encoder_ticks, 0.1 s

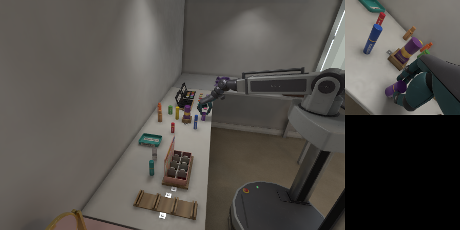R joints 34 75 37 30 -49 -54, 573 -256 838, 0 -1 -100, 100 9 0, 23, tips 15 27 122, 24 65 123, 6 66 123, -8 31 77, -18 32 70. Torso joints 670. Base. Camera 602 887 1391, 15 -88 -46, -98 -18 2
2436,2903,37,2393,1493,1429,23,15,27,122,24,65,123,6,66,123,-8,31,77,-18,32,70,670,0,0,2048

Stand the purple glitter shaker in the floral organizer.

2436,2912,35,2389,1484,1435,8,16,30,121,24,60,122,6,63,122,-8,30,74,-17,32,68,671,0,0,2048
